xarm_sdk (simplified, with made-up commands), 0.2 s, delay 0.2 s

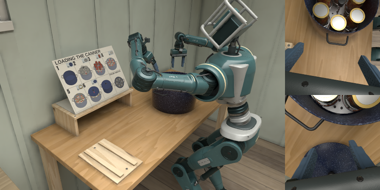R 468 -232 213, -1 0 -100, 61 79 0, 64. L 408 192 324, -4 -52 -86, -100 8 -1, 110. Base. Camera -333 1158 765, 56 -69 -45, -77 -64 1
right.set_servo_cartesian([468.4, -231.9, 213.4, -179.8, -0.4, 142.4])
right.set_gripper_position(495)
left.set_servo_cartesian([407.8, 191.9, 323.8, -179.6, -31.2, -94.9])
left.set_gripper_position(850)
base.move(0.0, 0.0, 0.0)

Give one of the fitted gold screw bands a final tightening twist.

right.set_servo_cartesian([533.4, -314.3, 169.8, -179.7, -0.3, 150.3])
left.set_servo_cartesian([407.9, 191.9, 323.6, -179.5, -31.1, -95.0])
base.move(0.0, 0.2, 0.0)
